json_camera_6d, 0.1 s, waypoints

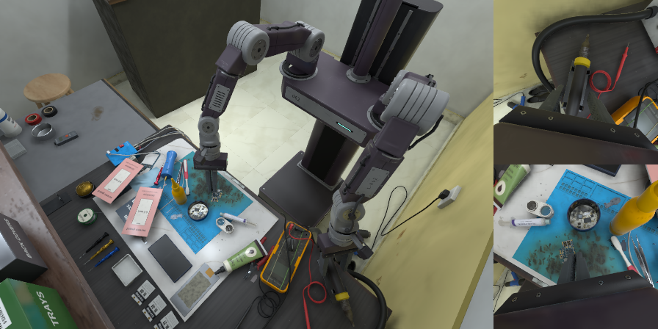R -127 87 917, -4 83 56, -100 -6 2, 7. L 262 314 750, 6 83 56, -98 16 -13, 56. Camera 837, 2 -56 -83
{"right": {"position": [-0.127, 0.087, 0.917], "rotation": [-0.047, 0.555, -0.830, -0.998, -0.056, 0.019], "gripper": 0.007}, "left": {"position": [0.262, 0.314, 0.750], "rotation": [0.193, 0.542, -0.818, -0.979, 0.155, -0.128], "gripper": 0.056}}

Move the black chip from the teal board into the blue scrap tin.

{"right": {"position": [-0.125, 0.087, 0.917], "rotation": [-0.057, 0.558, -0.828, -0.998, -0.061, 0.028], "gripper": 0.004}, "left": {"position": [0.263, 0.270, 0.720], "rotation": [0.193, 0.542, -0.818, -0.979, 0.155, -0.129], "gripper": 0.056}}
